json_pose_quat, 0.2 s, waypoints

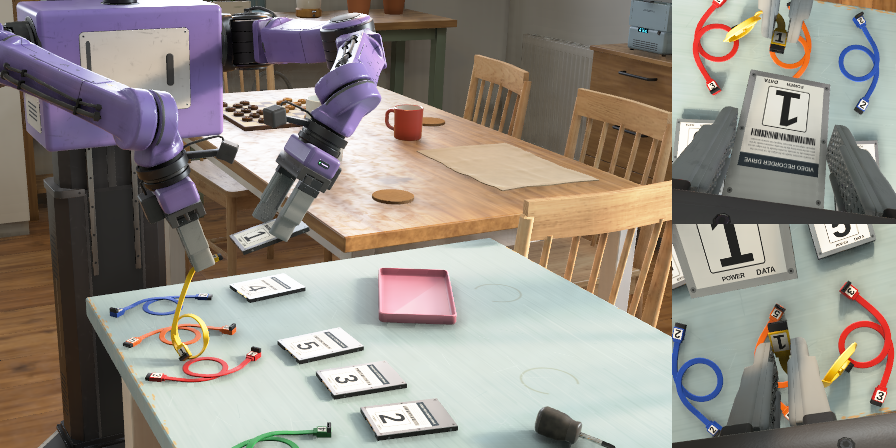R 629 -81 123, 4 33 -94, 99 -14 0, 13. L 628 29 159, -7 -52 -85, -99 13 0, 69. Camera 1819 -541 598, -83 47 -32, 49 87 2
{"right": {"position": [0.629, -0.081, 0.123], "rotation": [0.112, -0.744, -0.647, -0.126], "gripper": 0.013}, "left": {"position": [0.628, 0.029, 0.159], "rotation": [0.207, 0.634, -0.723, 0.181], "gripper": 0.069}}

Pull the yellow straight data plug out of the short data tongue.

{"right": {"position": [0.628, -0.079, 0.123], "rotation": [0.108, -0.747, -0.644, -0.124], "gripper": 0.000}, "left": {"position": [0.627, 0.033, 0.160], "rotation": [0.207, 0.638, -0.718, 0.184], "gripper": 0.059}}
